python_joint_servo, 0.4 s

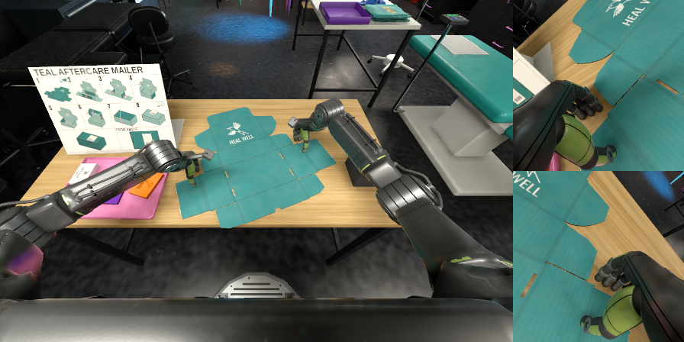R joints 52 21 -44 65 40 -68 12, 628 -175 820, -12 -4 -99, 96 25 -13, 55, tips 15 13 125, 20 83 126, 4 81 125, -12 82 122, -28 84 109. L joints 44 49 -61 110 34 -77 63, 475 217 818, -11 -2 -99, -98 -13 12, 53, tips 15 -12 124, 21 -80 125, 4 -81 125, -13 -82 121, -27 -84 109. Torso joints 421. Base. Head 0 54. Camera 94 1 1380, 58 0 -81, 0 -100 0
right.servo_j([0.905, 0.374, -0.765, 1.128, 0.691, -1.190, 0.201])
right.gripper.move(0.055)
right.move_thumb(0.015, 0.013, 0.125)
right.move_index(0.020, 0.083, 0.126)
right.move_middle(0.004, 0.081, 0.125)
right.move_ring(-0.012, 0.082, 0.122)
right.move_little(-0.028, 0.084, 0.109)
left.servo_j([0.762, 0.848, -1.060, 1.916, 0.586, -1.345, 1.108])
left.gripper.move(0.053)
left.move_thumb(0.015, -0.012, 0.124)
left.move_index(0.021, -0.080, 0.125)
left.move_middle(0.004, -0.081, 0.125)
left.move_ring(-0.013, -0.082, 0.121)
left.move_little(-0.027, -0.084, 0.109)
torso.move(0.421)
base.move(0.000, 0.000, 0.000)
head.move(-0.001, 0.948)

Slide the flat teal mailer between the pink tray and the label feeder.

right.servo_j([0.777, 0.536, -0.771, 1.439, 0.706, -1.259, 0.319])
right.gripper.move(0.054)
right.move_index(0.021, 0.081, 0.126)
right.move_ring(-0.013, 0.082, 0.122)
left.servo_j([0.760, 0.851, -1.074, 1.939, 0.611, -1.327, 1.053])
left.gripper.move(0.058)
left.move_index(0.022, -0.085, 0.126)
left.move_middle(0.004, -0.085, 0.126)
head.move(0.000, 0.948)
